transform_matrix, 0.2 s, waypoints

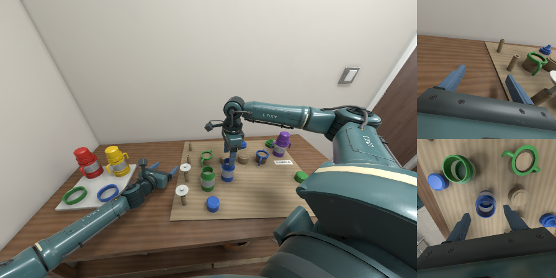R 412 -368 957, 1 0 -100, 89 -46 0, 72. L 594 -154 866, 63 -72 -30, -76 -65 -1, 88. Base. Head -35 34. Camera 102 -51 1334, 68 -47 -56, -57 -82 0
right matrix: 0.455 0.890 0.007 0.412 0.890 -0.455 0.004 -0.368 0.006 0.005 -1.000 0.957; gripper: 0.072
left matrix: 0.189 -0.756 0.627 0.594 -0.235 -0.655 -0.718 -0.154 0.953 -0.011 -0.302 0.866; gripper: 0.088
base: 0.000 0.000 0.000
head: -0.607 0.592

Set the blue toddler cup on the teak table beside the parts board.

right matrix: 0.447 0.895 0.007 0.411 0.895 -0.447 0.003 -0.370 0.006 0.005 -1.000 0.954
left matrix: 0.190 -0.755 0.627 0.594 -0.235 -0.655 -0.718 -0.154 0.953 -0.011 -0.302 0.866
head: -0.606 0.592
